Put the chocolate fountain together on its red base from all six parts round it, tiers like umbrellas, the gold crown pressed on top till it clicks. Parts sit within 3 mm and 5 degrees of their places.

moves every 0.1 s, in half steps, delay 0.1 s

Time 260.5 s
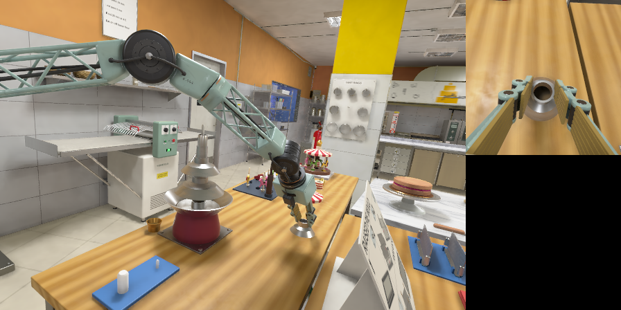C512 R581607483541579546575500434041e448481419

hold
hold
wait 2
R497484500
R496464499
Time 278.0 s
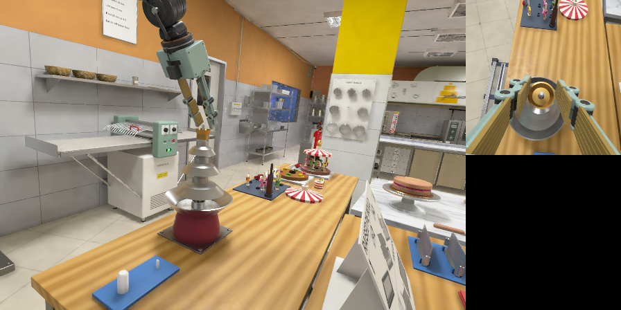C512 R479518464530584544583500444038e363375400

hold
hold
R500506500
R500514500
R500526500
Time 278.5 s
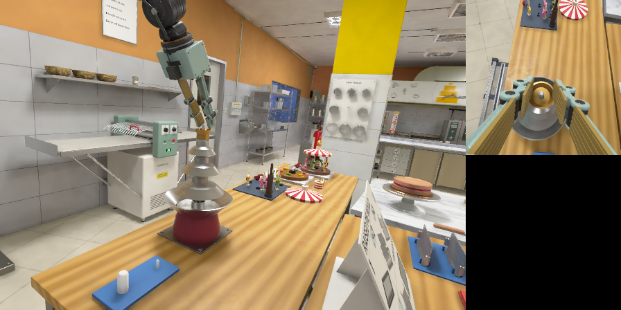C512 R480519464530584544583500444038e364376400

R500534500
R500546500
R500556503
R500556503
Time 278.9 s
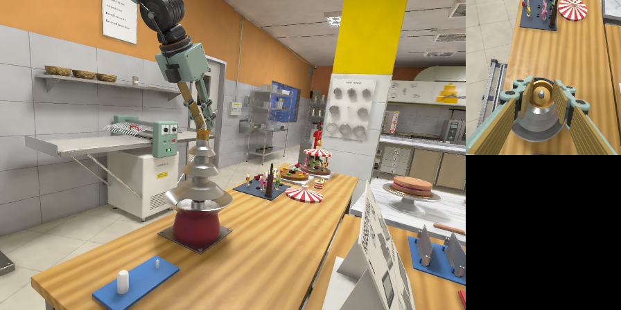C512 R479520464532583545583499444038e365376400

hold
hold
R501524504
R500494503496500504534
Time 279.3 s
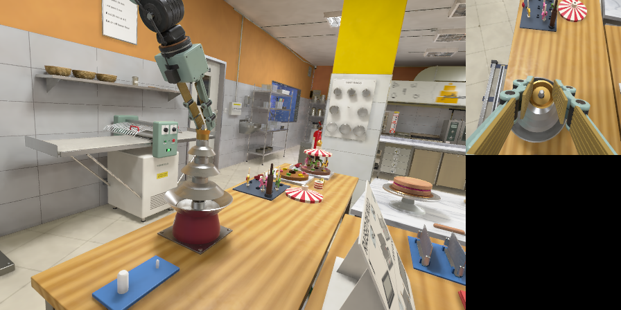C512 R479520464531584545583500444038e364376400

R494458494497500503500
R486426483500500500540
R476404467500500500540
R473408462500498500540
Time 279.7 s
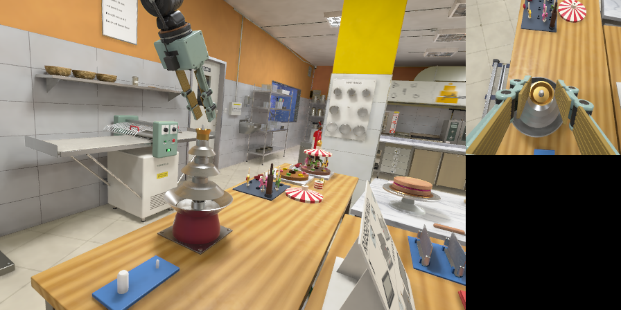C512 R477507461531584545582500443061e355371396

R475418460499498501539
R476430464
R482446473
R489464480
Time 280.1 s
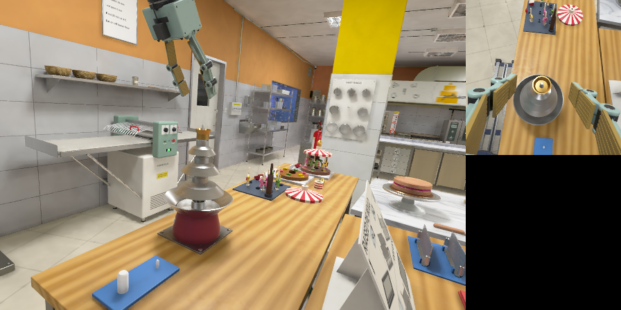C512 R472492454530584545583500444100e344367391

R494480489500500500500
hold
hold
hold
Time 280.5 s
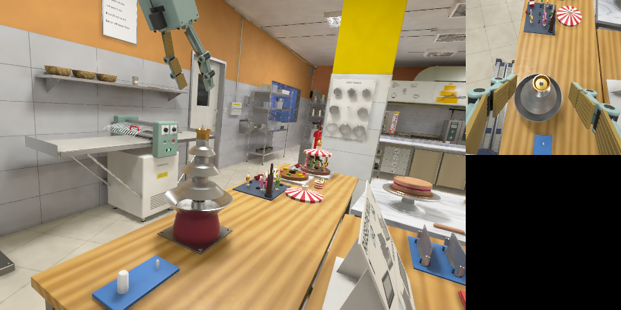C512 R471489452530584545583500444100e342366391

hold
hold
hold
hold
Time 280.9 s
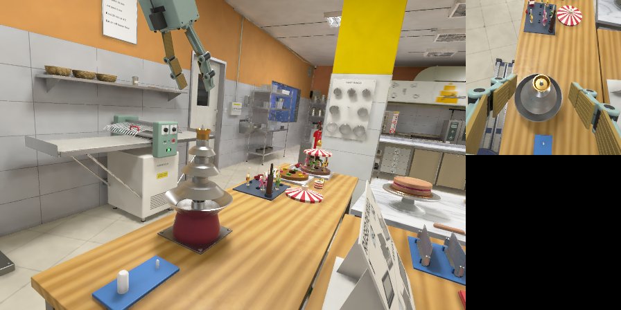C512 R471489452530584545583500444100e342366391

hold
hold
hold
hold
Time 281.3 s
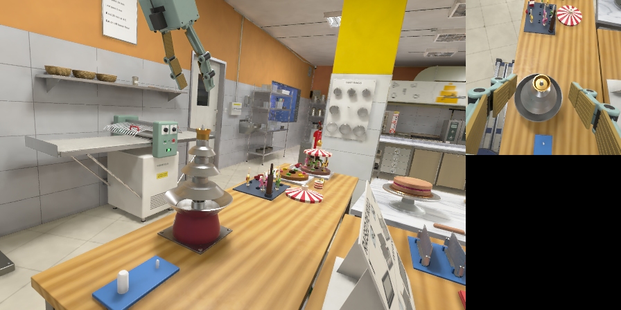C512 R471489452530584545583500444100e342366391

done
